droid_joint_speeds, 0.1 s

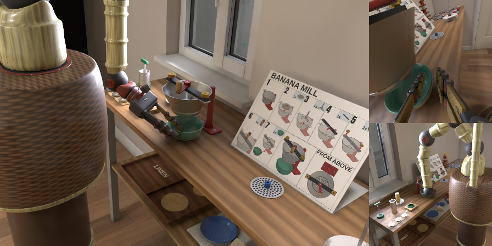R joints -20 35 76 73 -95 60 23, 443 -105 54, 33 -80 -51, -94 -22 -27, 30. Torso joints 413. Base. Camera -289 -886 665, 62 62 -48, 73 -69 5

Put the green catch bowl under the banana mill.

[-0.26, -0.22, -0.02, 0.23, 0.26, -0.01, 0.00, 0.77, 0.000, 0.000, 0.000, 0.00]
